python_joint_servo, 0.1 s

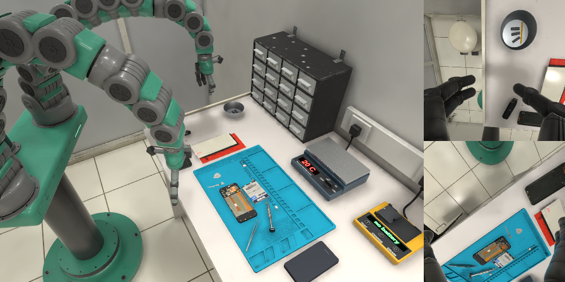R joints 6 10 -4 24 19 18 -94, 596 -191 133, 2 13 -99, 14 98 14, 126, tips 0 -102 126, 12 103 128, -12 103 129. L joints -29 14 25 12 -38 27 112, 695 287 144, -1 5 -100, 39 -92 -5, 62, tips 0 40 139, 12 -39 140, -12 -39 140. Camera 694 -786 819, 1 73 -68, 100 -5 -4
right.servo_j([0.101, 0.173, -0.076, 0.424, 0.333, 0.312, -1.649])
right.gripper.move(0.126)
right.move_thumb(0.000, -0.102, 0.126)
right.move_index(0.012, 0.103, 0.128)
right.move_middle(-0.012, 0.103, 0.129)
left.servo_j([-0.511, 0.244, 0.439, 0.212, -0.668, 0.465, 1.950])
left.gripper.move(0.062)
left.move_thumb(0.000, 0.040, 0.139)
left.move_index(0.012, -0.039, 0.140)
left.move_middle(-0.012, -0.039, 0.140)

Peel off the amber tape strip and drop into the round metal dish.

finish()
